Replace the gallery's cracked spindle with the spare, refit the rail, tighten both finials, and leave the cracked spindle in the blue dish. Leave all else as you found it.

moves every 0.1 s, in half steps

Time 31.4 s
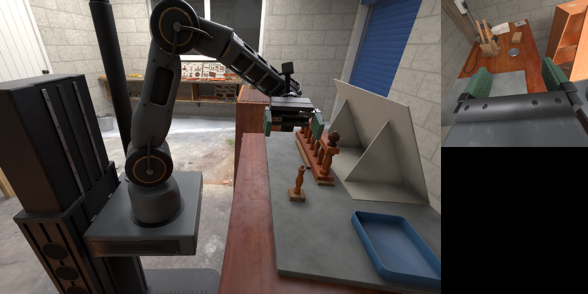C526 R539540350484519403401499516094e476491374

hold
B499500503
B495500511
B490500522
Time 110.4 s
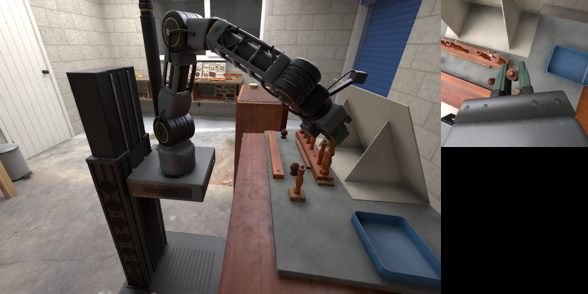C526 R573551363570568522530500405016e478492406

R485512393499486504500
R488514396499484504500
R493520400497484506500
R503530406495482509500
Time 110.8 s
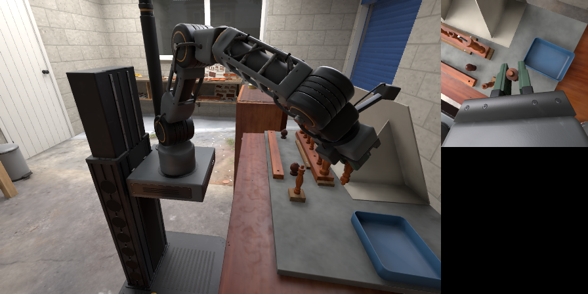C526 R571554339564571530542500409016e487501389

R518544417493478510500
R526554429492476512500
R530554446491478510500
R532550459491480510500
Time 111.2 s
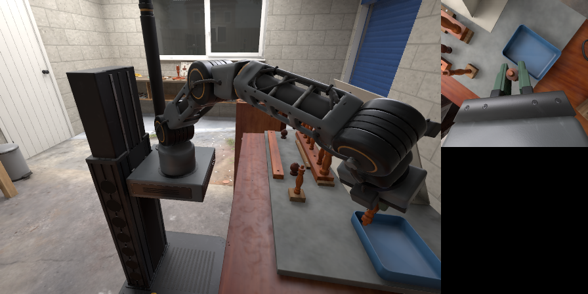C526 R575565323552578536557500418016e498521372

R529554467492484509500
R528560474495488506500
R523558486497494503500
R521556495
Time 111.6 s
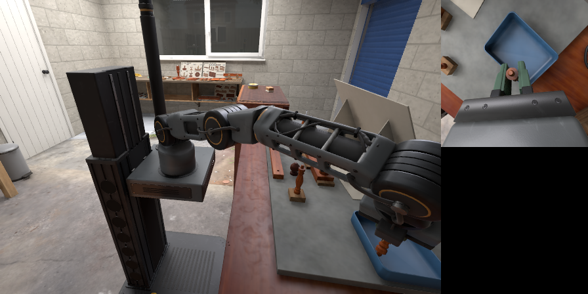C526 R581577318544582538565501424016e506544364

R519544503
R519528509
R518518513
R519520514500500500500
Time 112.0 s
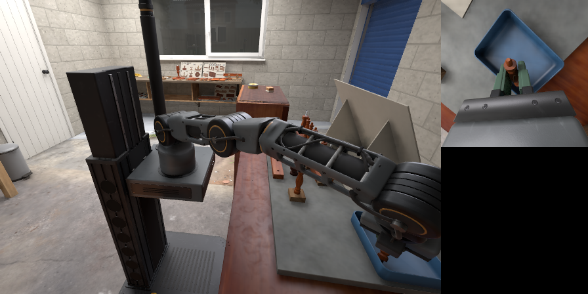C526 R585585320544582538565500424016e508547365

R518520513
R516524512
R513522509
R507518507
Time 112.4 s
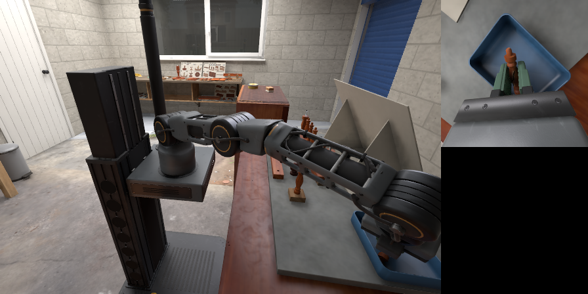C526 R588590322544582537565500424016e510548366

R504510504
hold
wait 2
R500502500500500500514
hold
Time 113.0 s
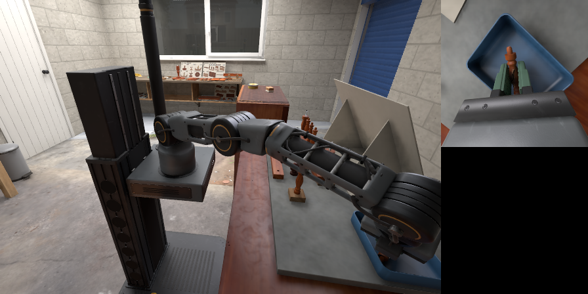C526 R589591323544582537565500424016e510548367

hold
hold
hold
R500498500
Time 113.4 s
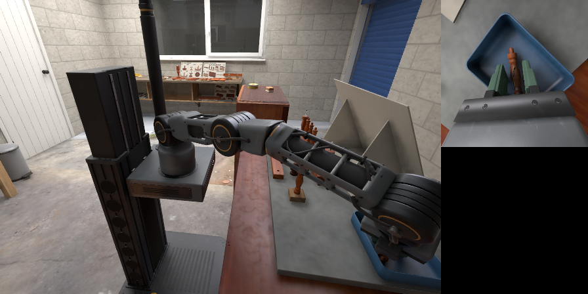C526 R589591323544582537565500424030e510548367

hold
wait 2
R490480502
R480458504
R464434508501502499500
